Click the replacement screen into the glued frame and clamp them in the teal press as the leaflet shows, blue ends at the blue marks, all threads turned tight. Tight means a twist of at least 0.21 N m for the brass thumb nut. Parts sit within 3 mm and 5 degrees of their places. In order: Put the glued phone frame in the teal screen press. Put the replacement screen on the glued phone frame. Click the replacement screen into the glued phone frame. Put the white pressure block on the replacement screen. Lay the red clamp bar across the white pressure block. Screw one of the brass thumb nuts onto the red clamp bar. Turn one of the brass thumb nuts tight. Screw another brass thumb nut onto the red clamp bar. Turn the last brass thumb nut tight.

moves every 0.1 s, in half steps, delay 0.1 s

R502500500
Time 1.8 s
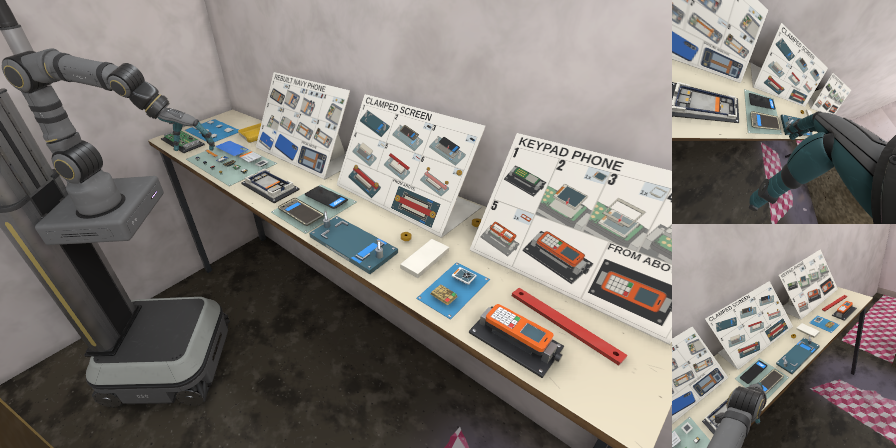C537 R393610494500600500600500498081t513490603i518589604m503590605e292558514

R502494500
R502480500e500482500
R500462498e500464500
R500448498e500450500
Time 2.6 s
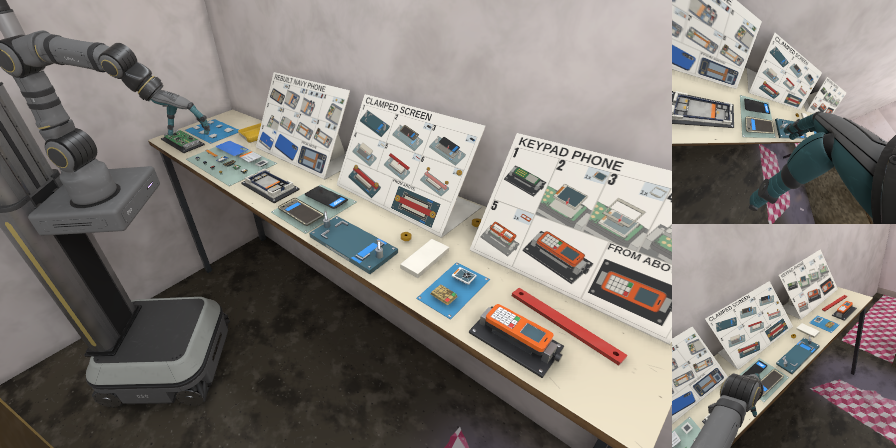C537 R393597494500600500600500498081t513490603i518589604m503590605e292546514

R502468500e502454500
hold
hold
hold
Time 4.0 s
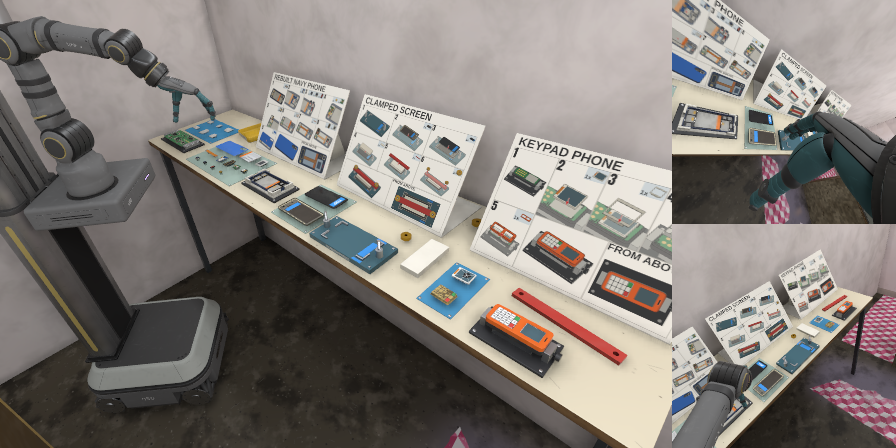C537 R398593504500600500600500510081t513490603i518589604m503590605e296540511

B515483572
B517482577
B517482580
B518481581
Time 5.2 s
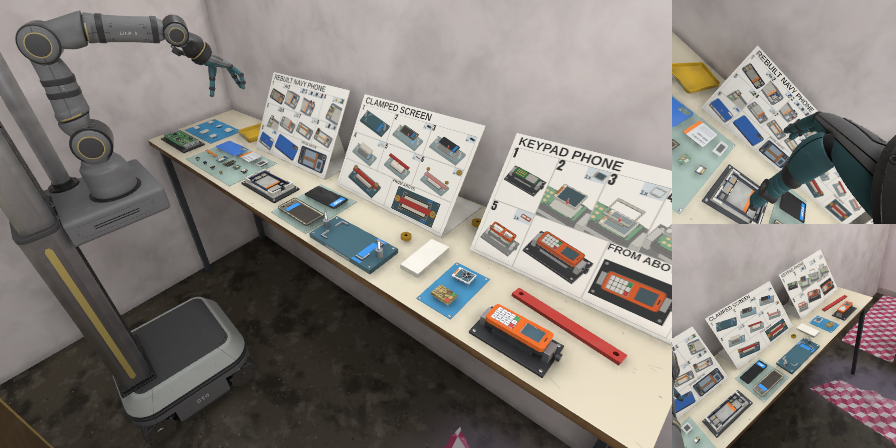C537 R405593559500600500576500565081t513490603i518589604m503590605e317540506

B503496518
B501498507
B500495501
B500490499
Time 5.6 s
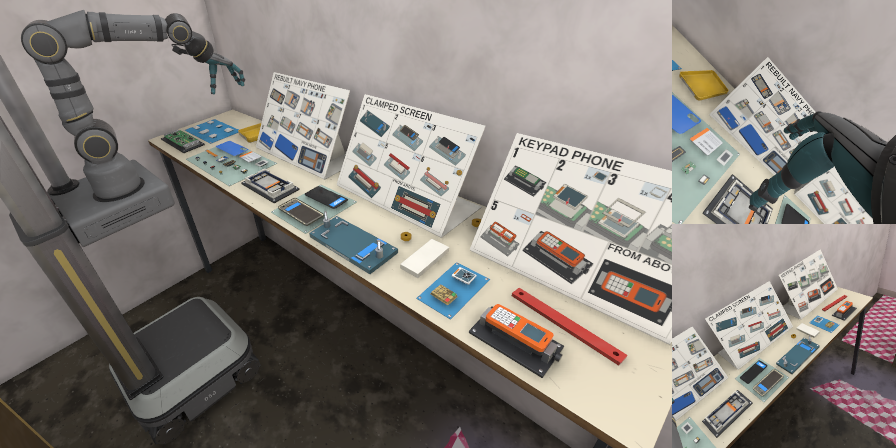C537 R404593563500600500573500569081t513490603i518589604m503590605e318540506

B500484500
B500478500
B500471500
B500465500
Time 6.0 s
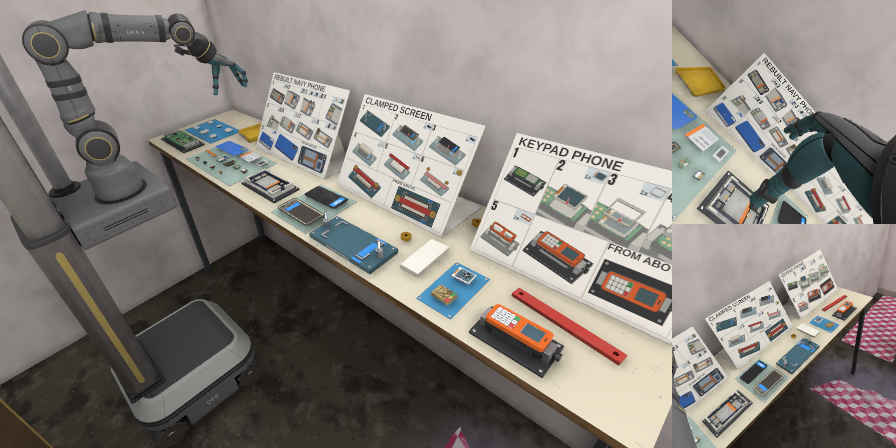C537 R409593558500600500573500569081t513490603i518589604m503590605e325540499

B500460500
B500455501
B500449501
B500444501
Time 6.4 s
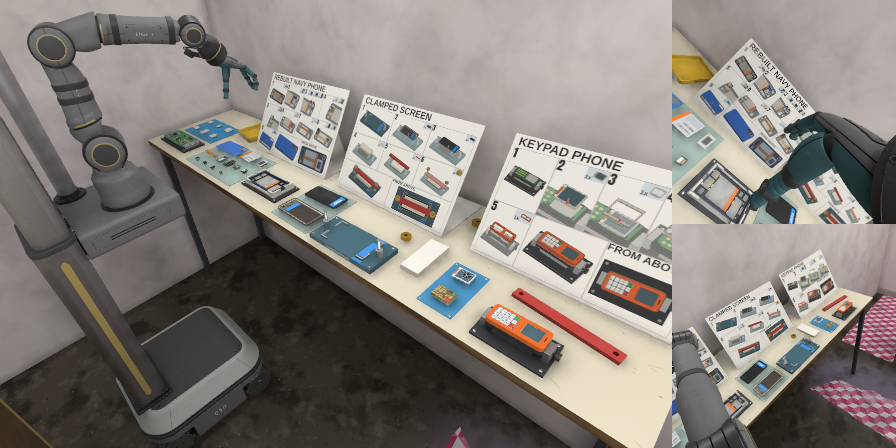C537 R421593545500600500572500569081t513490603i518589604m503590605e337540486

B500440500
B500437500
B500434501
B500431501
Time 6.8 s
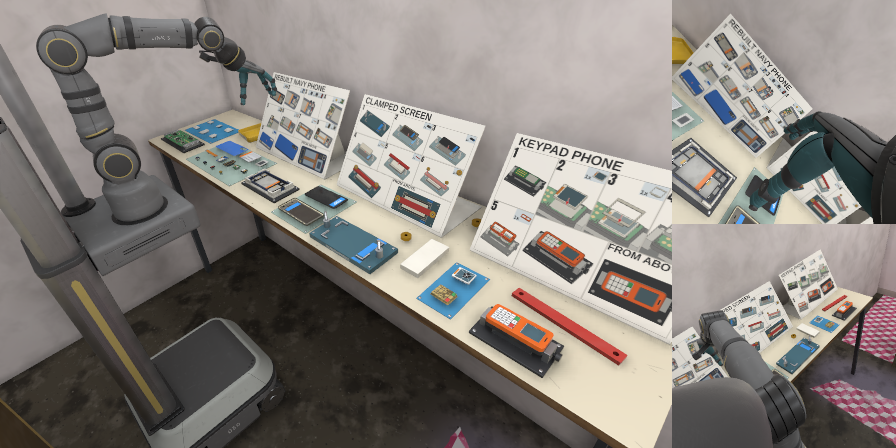C537 R439593527500600500572500569081t513490603i518589604m503590605e355540467

B500428501
B500426501
B500425501
B500424501
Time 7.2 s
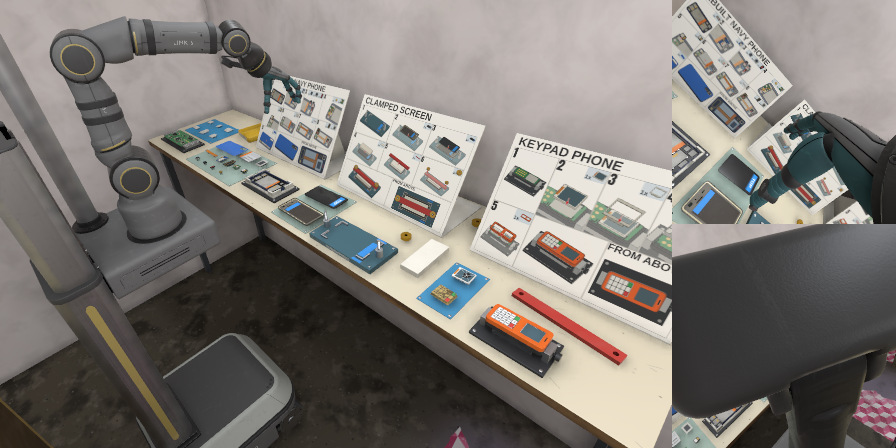C537 R459593505500600500572500569081t513490603i518589604m503590605e377540445

B500424501
B500424501
B500425501
B500426501
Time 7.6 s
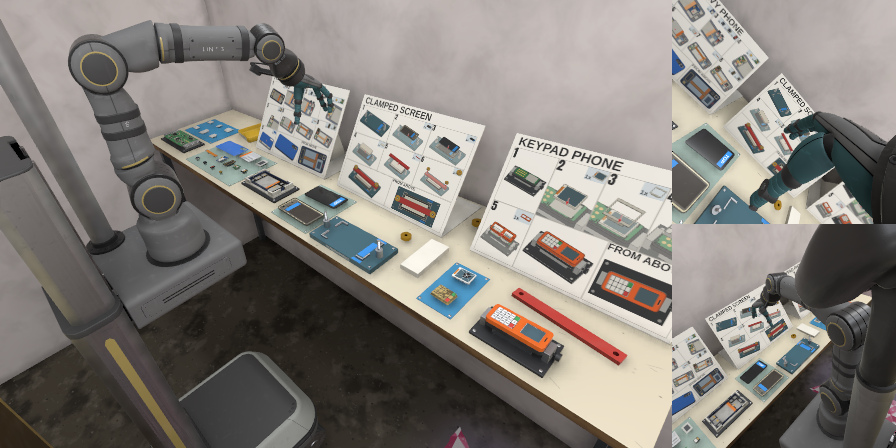C537 R481593482500600500572500569081t513490603i518589604m503590605e399540421

B500428501
B500431501
B500434500
B500437500
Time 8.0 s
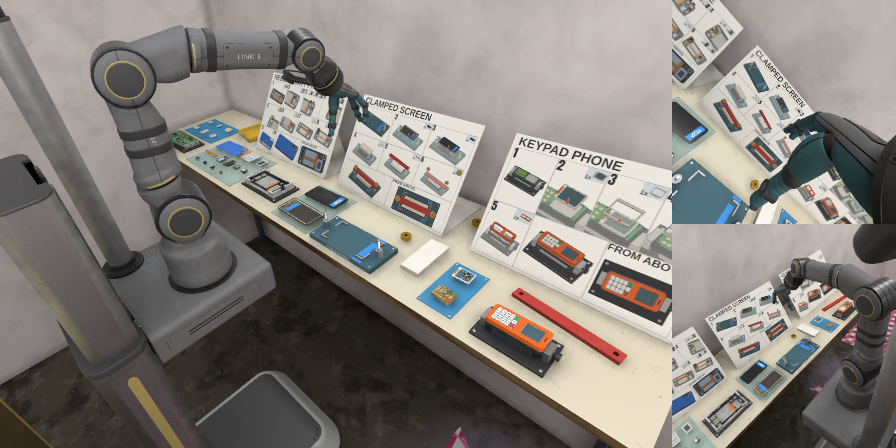C537 R502593461500600500572500570081t513490603i518589604m503590605e419540400

B501441501
B501445501
B500450501
B500455500
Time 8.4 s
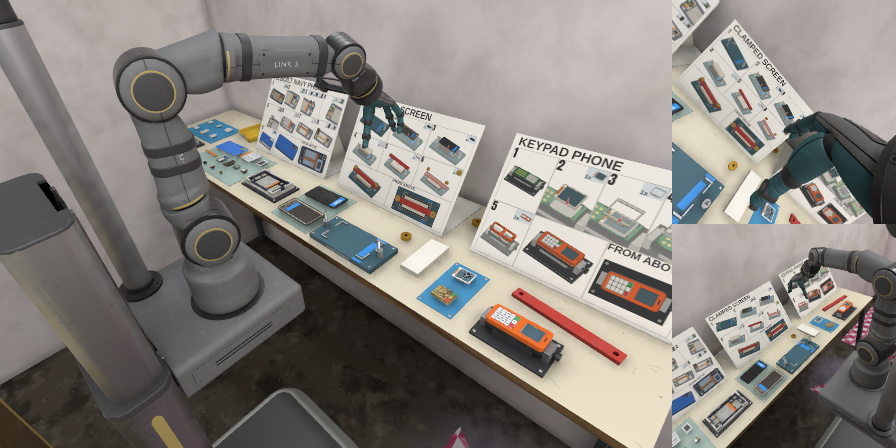C537 R519593443500600500572500570081t513490603i518589604m503590605e436540384

B500460500
B500466500
B500472501
B500478501
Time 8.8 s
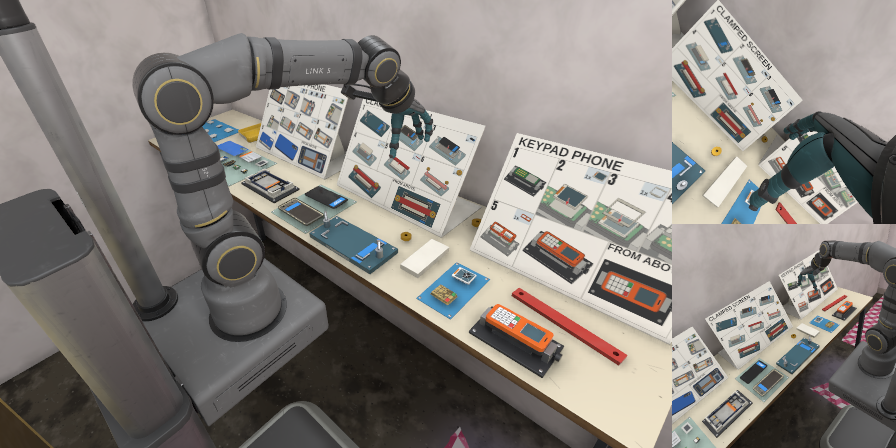C537 R531593432500600500572500570081t513490603i518589604m503590605e446540373

B500484500
B500491500
hold
hold
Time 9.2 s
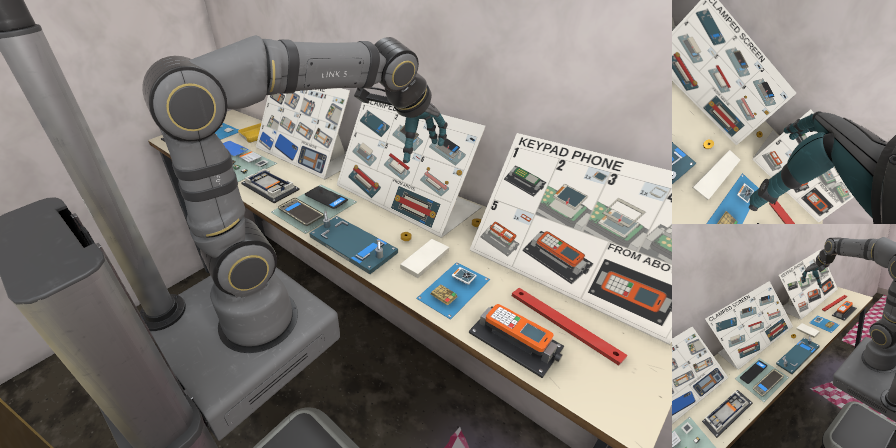C537 R535593428500600500572500570081t513490603i518589604m503590605e449540370

hold
hold
hold
hold
Ri501500500
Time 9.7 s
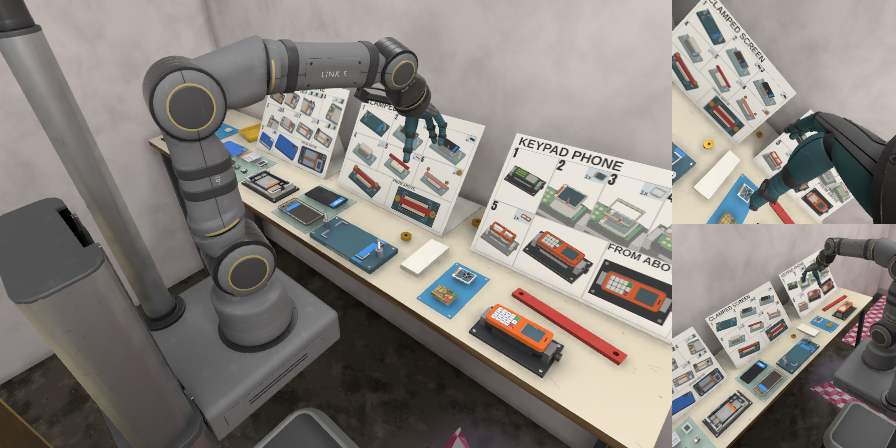C537 R534593428500600500572500570081t513490603i519589604m504590605e449540370

Rm501500500
Ri502500500m502500500
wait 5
R501502504
R499510513499502502500
R493524529496504507500
R485540547492506510500
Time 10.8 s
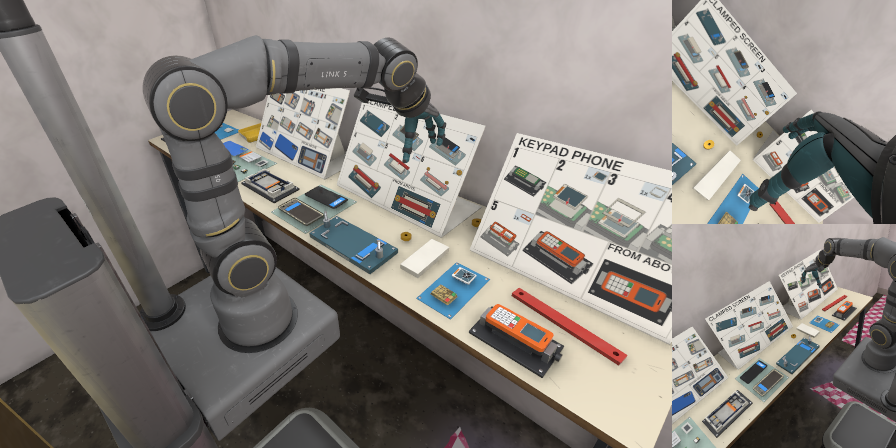C537 R534594429499600499572501569081t513490603i520589604m505590605e450540371

R475558566491508513500
R466572585489510513500
R451584601488512511500
R436592613487514505500e536512563
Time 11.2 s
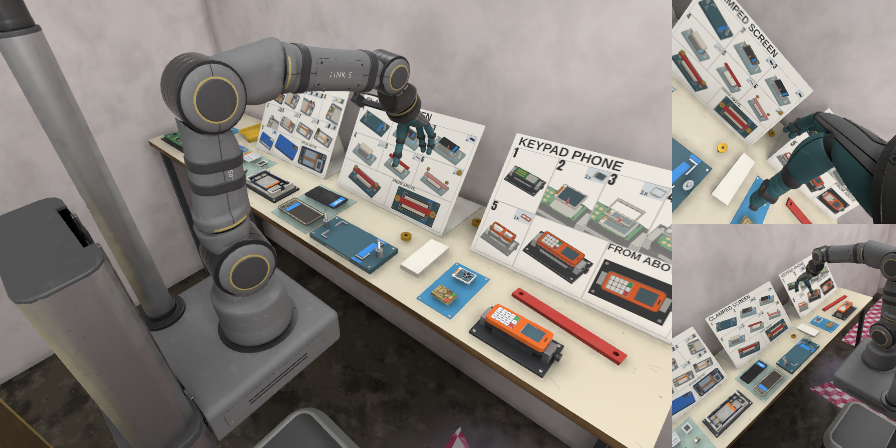C537 R529605442491599493575511565081t513490603i520589604m505590605e458541377

R419600621488512501500e525518576
R398604629491508496500e510524590
R382608629496506491500
R366606622501502489500
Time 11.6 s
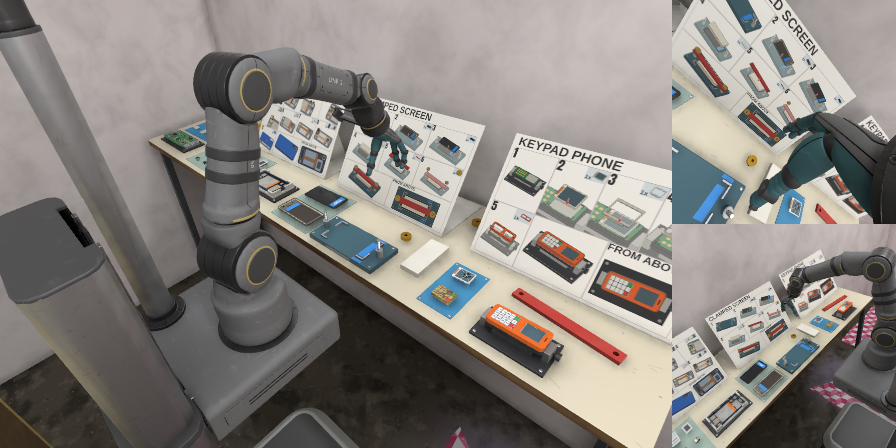C537 R513624465490599486579516558081t513490603i520589604m505590605e461545393

R353604611507498488500
R345600597512494489500
R343592581514490490500e447540569
R350582560515490494500e446538557
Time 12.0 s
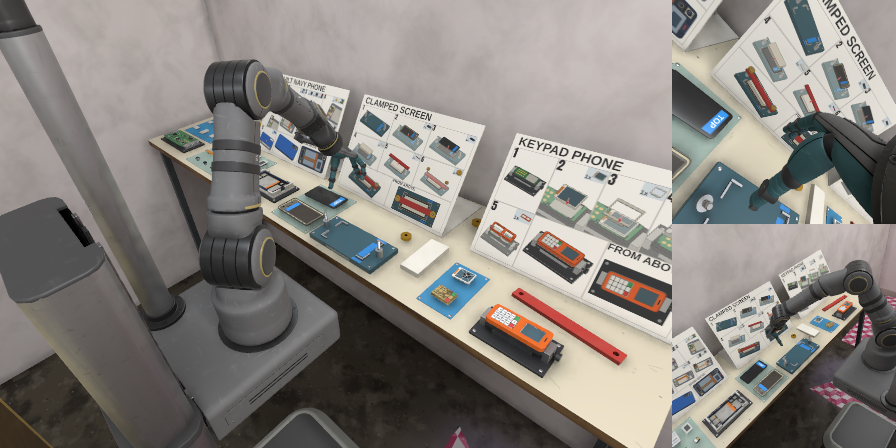C537 R486643485498599489579508560081t513490603i520589604m505590605e453552409

R365570544516488498500e447534544
R386558529514490499500e450530531
R414544518510492499500
R444528508506494500500
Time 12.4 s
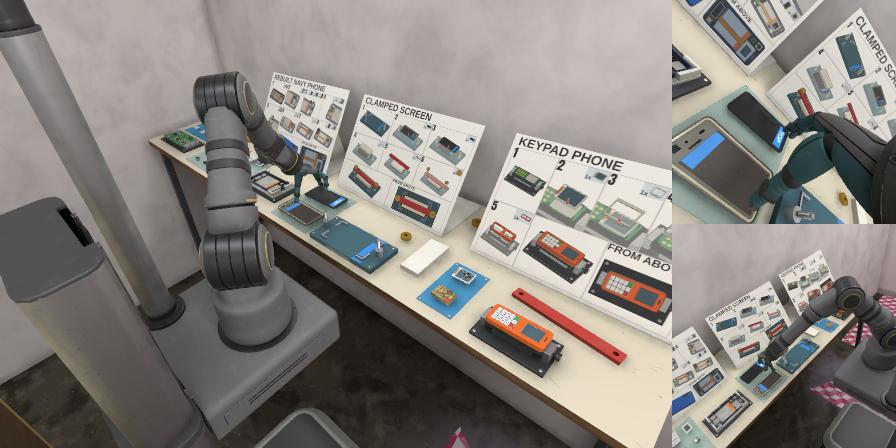C537 R462656494501600498575501566081t513490603i520589604m505590605e445558416

R474512502
hold
hold
hold
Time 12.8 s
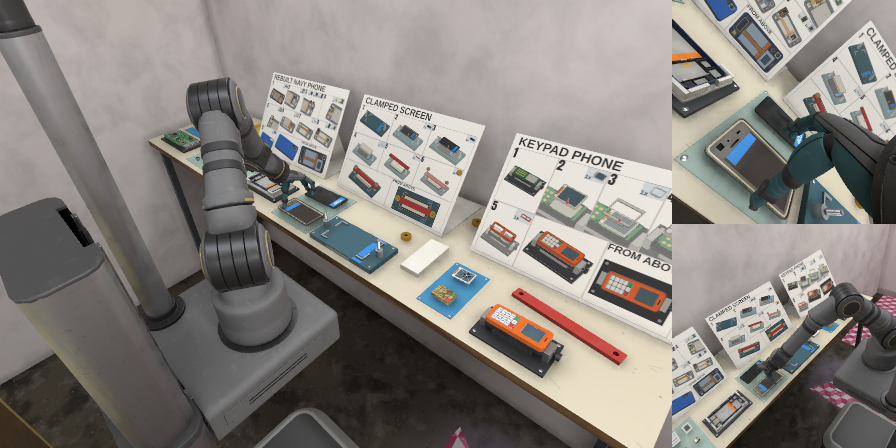C537 R457658495500600500574500567081t513490603i520589604m505590605e443559416

hold
R504498499
hold
R504498499
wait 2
R503514497500500502500
R503530495
R501540496
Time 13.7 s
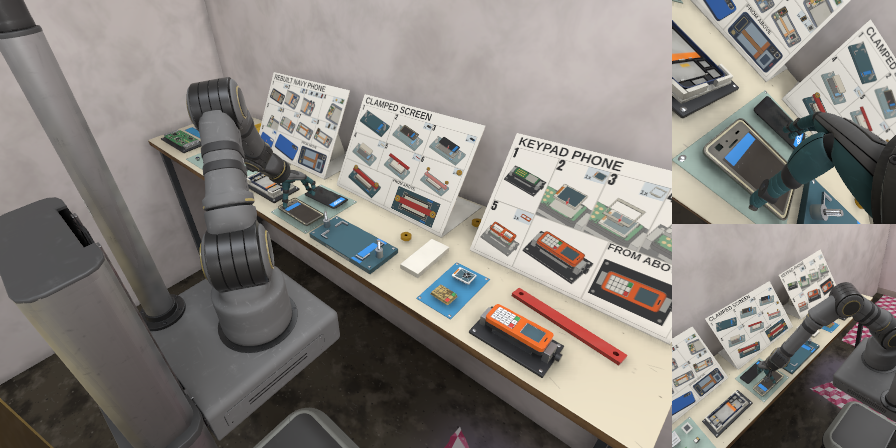C537 R457660494500600500574500567081t513490603i520589604m505590605e443560417

R501538498
R501534498
R501528498
hold
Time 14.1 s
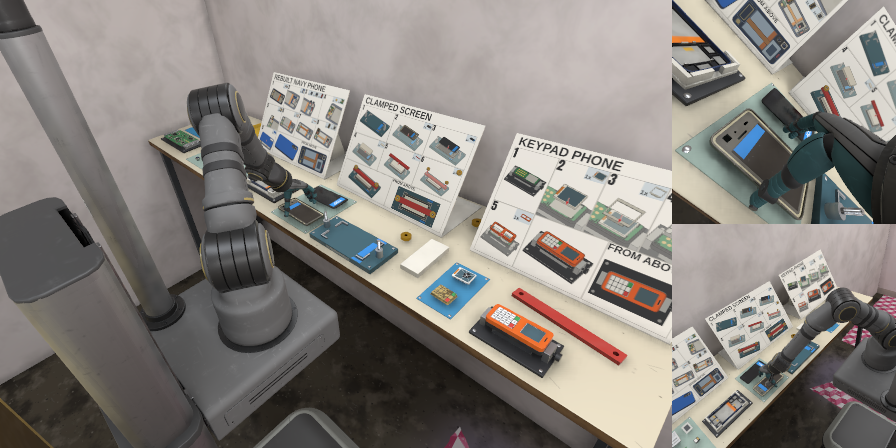C537 R457667494500600500574500567081t513490603i520589604m505590605e441564420

R502506500500498500500
R502500500
hold
hold
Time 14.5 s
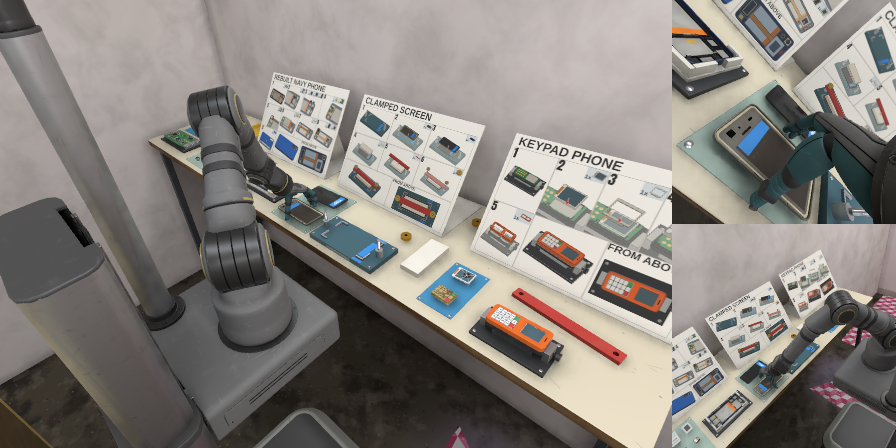C537 R457668494500600500573500568081t513490603i520589604m505590605e440564420

Rt500505501i500492501m500494500
Rt500511501i500487501m500489500
Rt500508501i500494500m500488500
Rt500505500i500496500m500495500
Rt500501500i500499500m500501500
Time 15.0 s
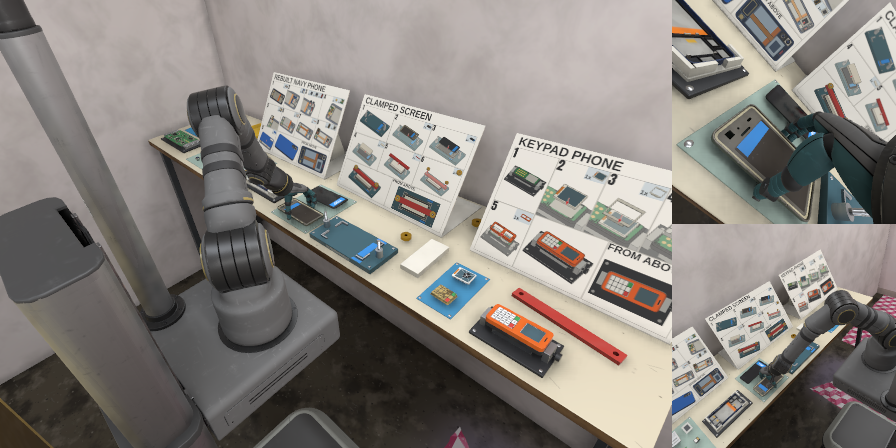C537 R457668494500600500573500568070t513497604i520580605m505579605e440564420

Rt500508501i500495501m500498500
Rt500515502i500493501m500494500
Rt500519501i499490501m500491500
Rt501517501
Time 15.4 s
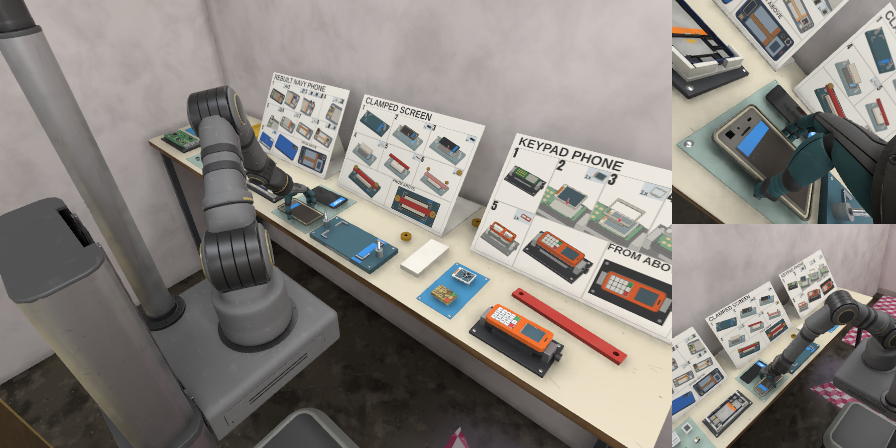C537 R457668494500600500573500568068t513499605i520579605m505579605e440564420

hold
hold
R502474500
R503446497500498502500
R508416492500484502500
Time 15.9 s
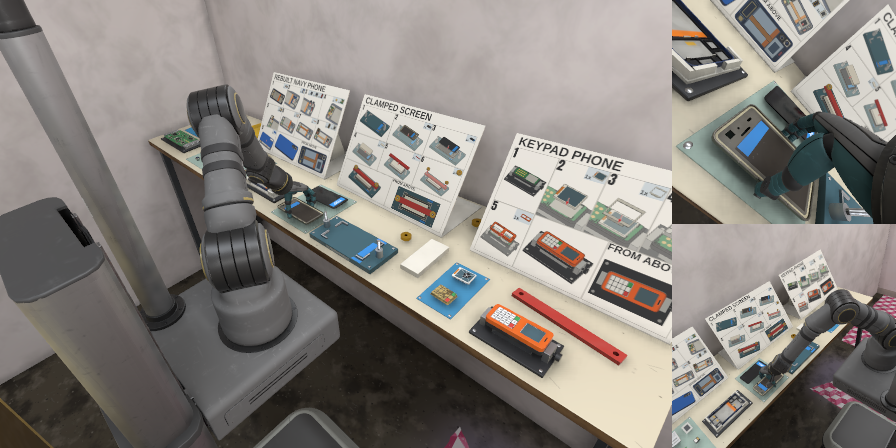C537 R457664494500600500573500568067t513499605i520579606m505579605e442562418

R516406483500466500500
R528424472500440500500
R536452464500422500500
R534480465500422500500
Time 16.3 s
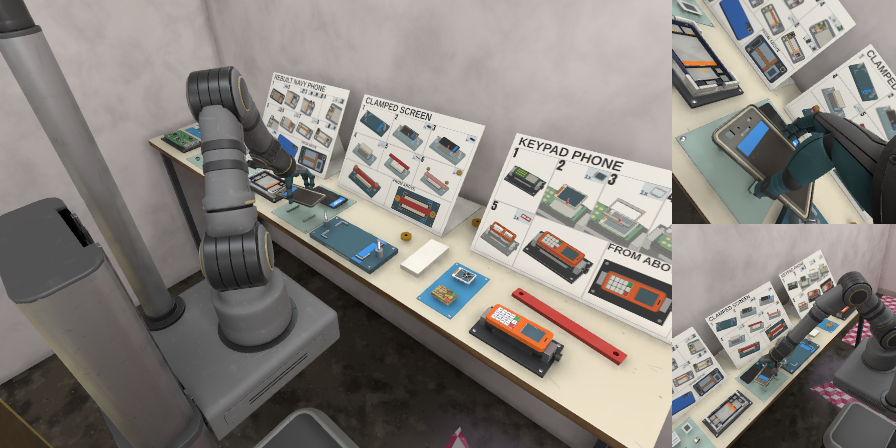C537 R461650490499600500547500588067t513499605i520579606m505579605e450551407

R530492472500434500500
R523500476500446500500
R523502478500450502500
R523504476500450502500e622518469
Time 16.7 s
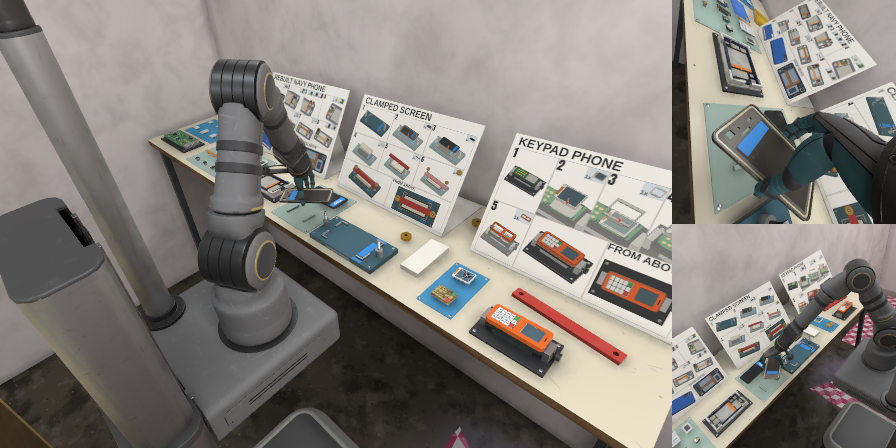C537 R466650484500600500510500599067t513499605i520579606m505579605e464549401

R525500477500448502500e635532462
R523498478500448502500e637548455
R523498478500444502500e644574447
R530496472499428502500e657614436
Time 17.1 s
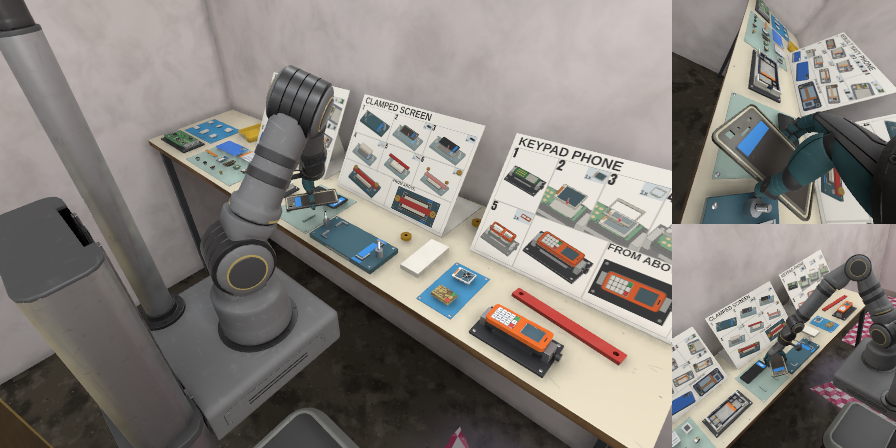C537 R470650480501600499477501597067t513499605i520579606m505579605e488557393

R541494465501412504500e650648433
R547494459501402504500e620658445
R547498455501398504500e577640470
R543500456500398502500
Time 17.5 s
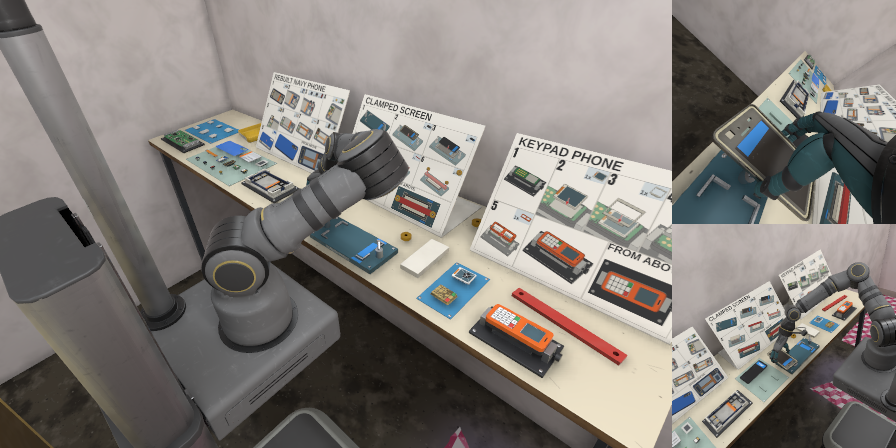C537 R477649473501600500426500568067t513499605i520579606m505579605e511582383

R543500456499398502500
R543502456498398500500
R542502454498398500500
R540502455498398500500
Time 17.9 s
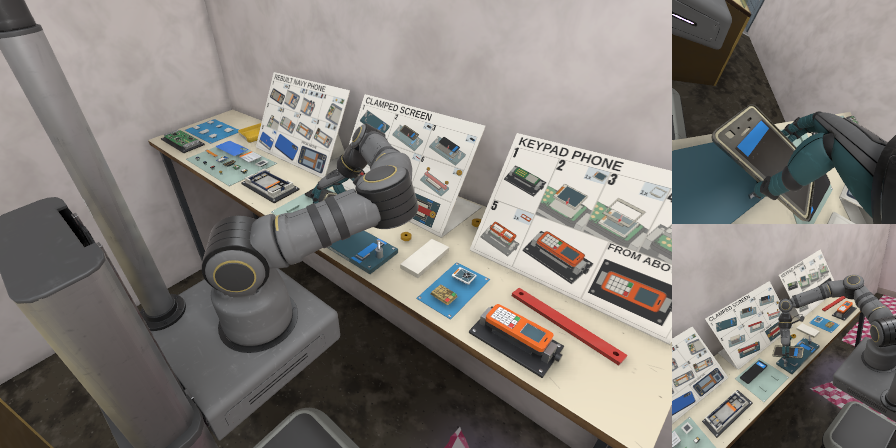C537 R485649465500600502400500509067t513499605i520579606m505579605e513594387

R540502455498398500500e487518549
R540510455498400499500e487516547
R539520459498406499500e487516540
R529542468496428499500e489512530
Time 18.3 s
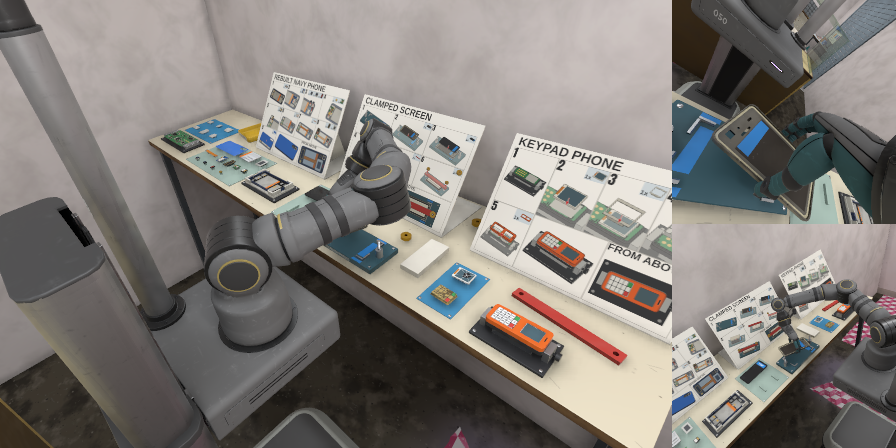C537 R493651457499600502414501449067t513499605i520579606m505579605e511597394

R517558479496452499500e490508525
R509558487498476499500e494506516
R505546495500490498500
R501526498
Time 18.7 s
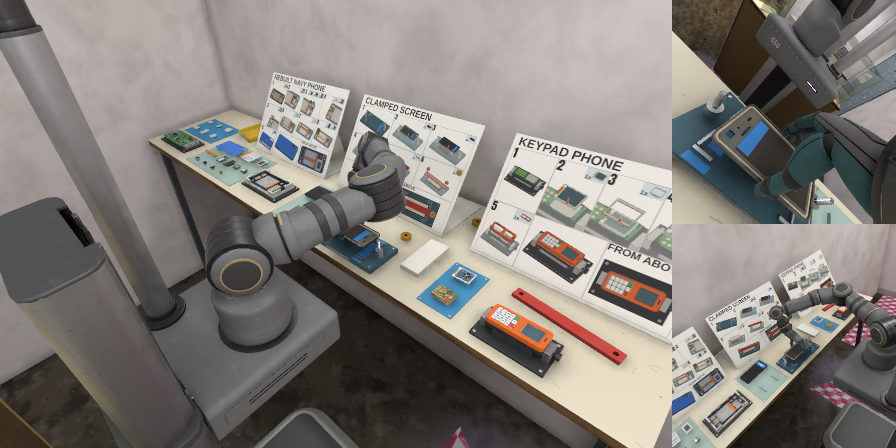C537 R495661454499600501427500431067t513499605i520579606m505579605e510598398

hold
hold
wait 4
R498498499
hold
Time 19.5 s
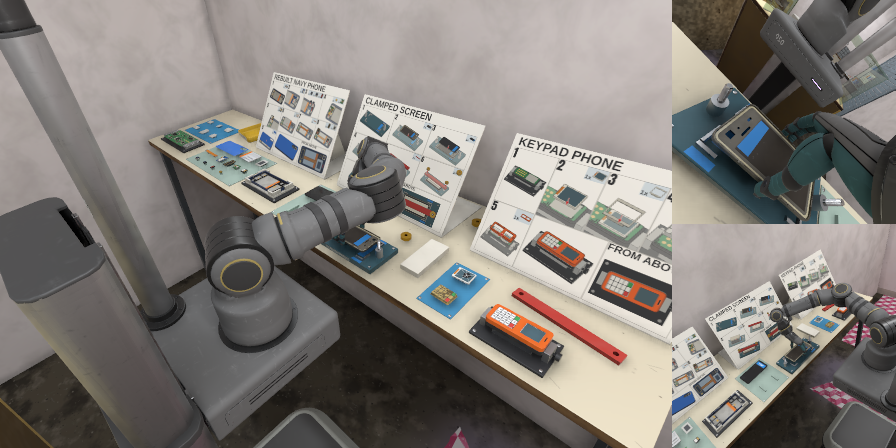C537 R495662454500600501428500431067t513499605i520579606m505579605e510599398

hold
hold
R500510502
R500518502498500500500
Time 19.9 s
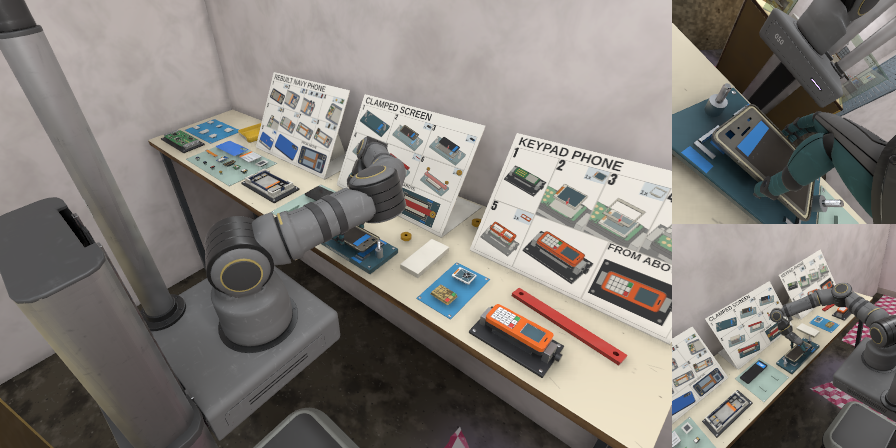C537 R495663454500600501428500431067t513499605i520579606m505579605e510599398

R500522502
R500518500
R502512500
hold
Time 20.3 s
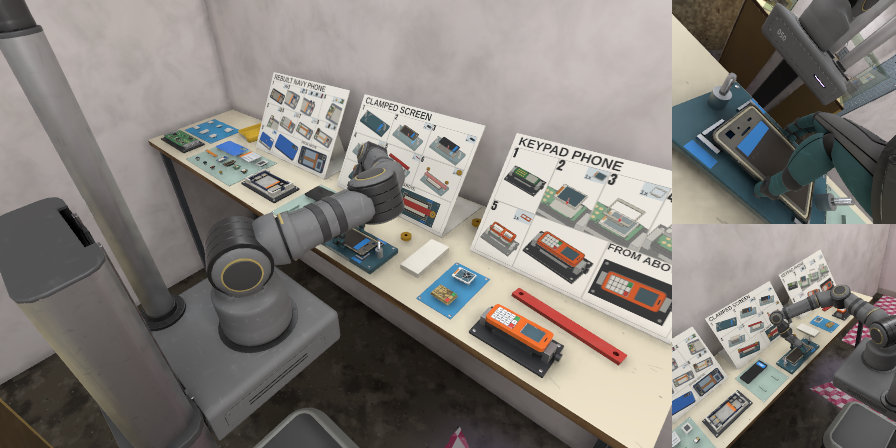C537 R495666454499600500428499431067t513499605i520579606m505579605e509600399

hold
R500500500t500513501i500493501m500494500
R500498500t500504500i500498500m500498500
R500496500t500499500i500501500m500501500
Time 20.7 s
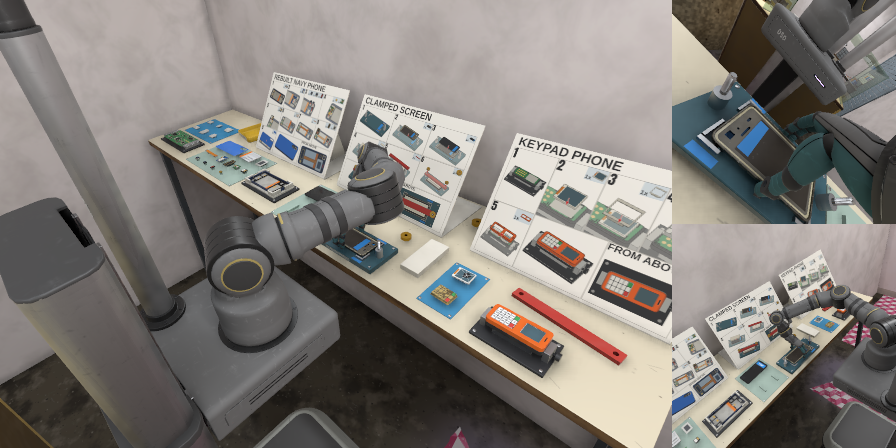C537 R495666454499600499427499431068t513498605i520579606m505579605e509600399

R502494500t500499500
Rt500499500i500502500m500502500
Rt500498500i500502500m500503500
Rt500495499i500504500m500507500
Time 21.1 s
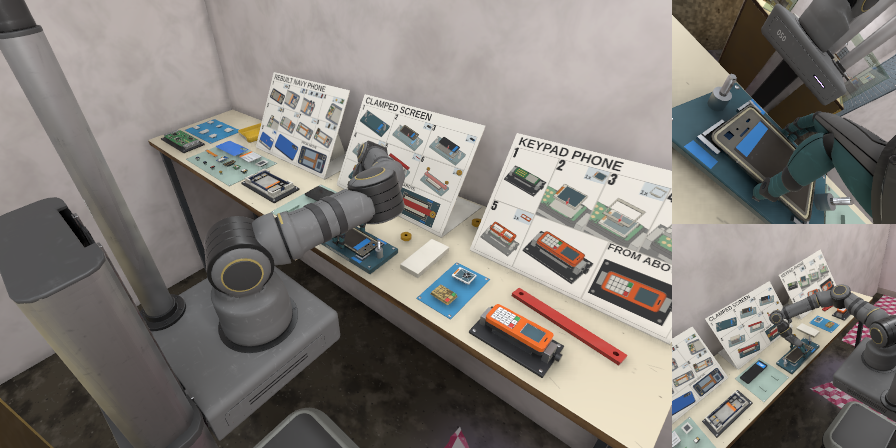C537 R495665454500600500428500431073t513496605i520581605m505582605e509600399

Rt500496500i500504500
Ri500504500
R500494500t500501501i500501500m500499500
R500474500i500499500
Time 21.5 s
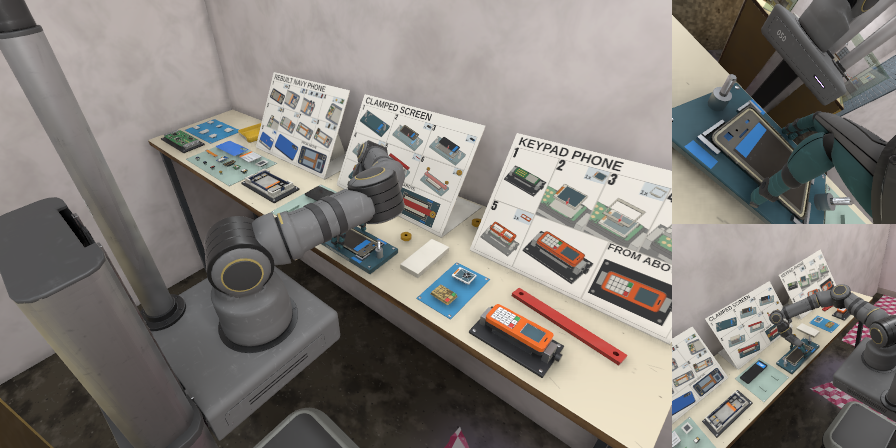C537 R495665454500600500428500431081t513492604i520586605m505587605e509600399

R499450502500506500500
R495424514500522500500
R491414529500546500500e500472492
R484434550500576500500
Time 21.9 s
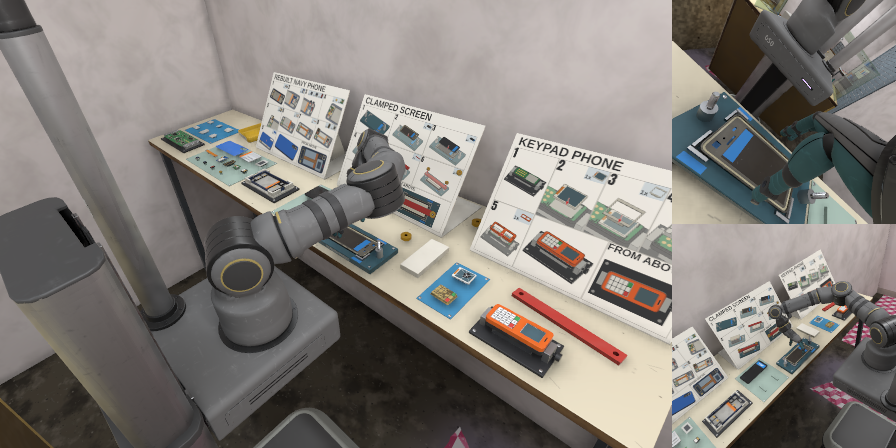C537 R494653457500600500419500441077t513494605i520582607m505586605e509595398

R477464564500600500500
R475486572500616500500
R474496577500620500500
R474498577502622501500e508478467
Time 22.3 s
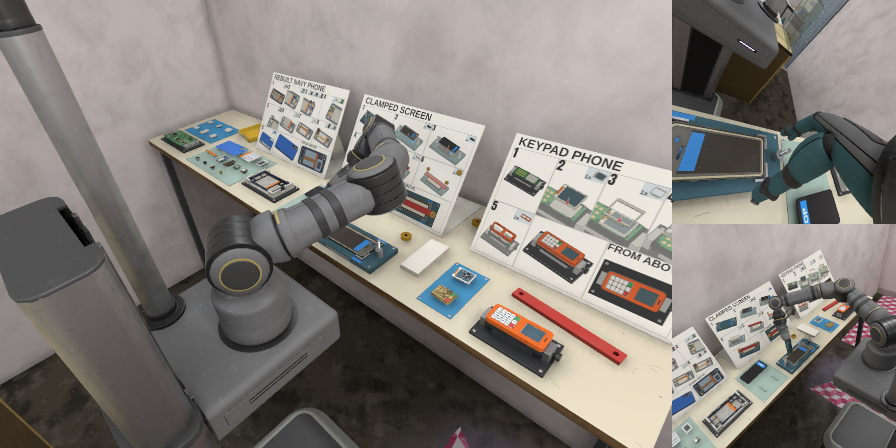C537 R489649470501600499400501506077t513494605i520582607m505586605e510591395

R474500577502620501500
R474500577502622501500
R474500577502622500500
R472502577502620500500
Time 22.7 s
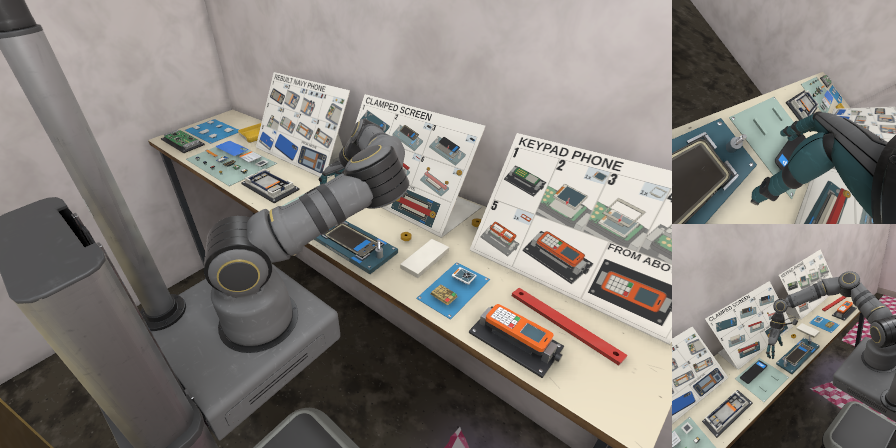C537 R485649484500600498433501574077t513494605i520582607m505585605e508582392

R471504575501618498500
R474502568504610499500
R479496563503600497500e342410577
R484492558503592497500
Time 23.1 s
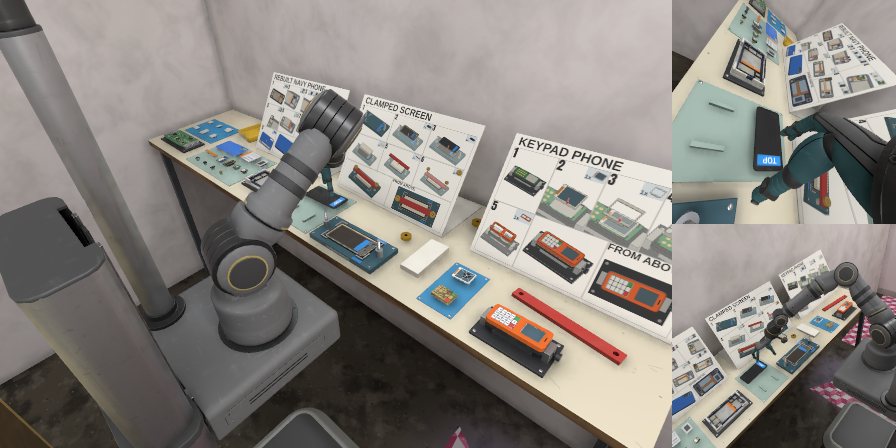C537 R480650497499600498497502600077t513494605i520582607m505585605e485562405

R484492560503590497500
R482492560503590497500
R483506556503584495500
R487532547503572495500
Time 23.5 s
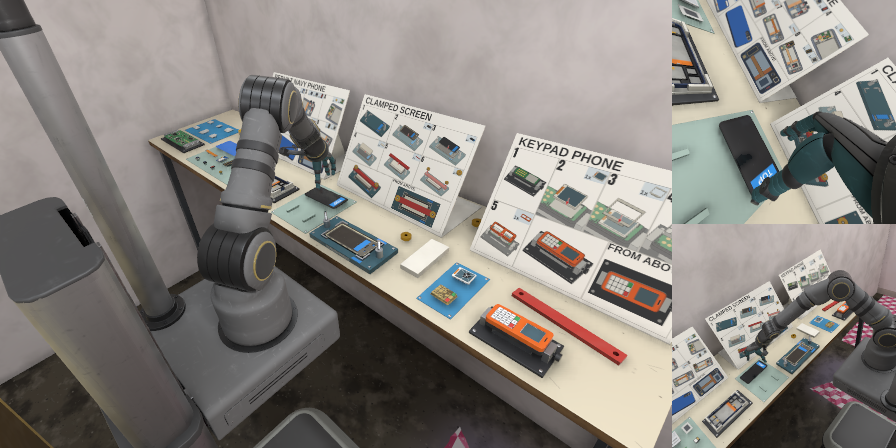C537 R476650508498600499551502586077t513494605i520582607m505585605e461561418

R491548531503550495500
R498550515501526496500
R501534504
hold
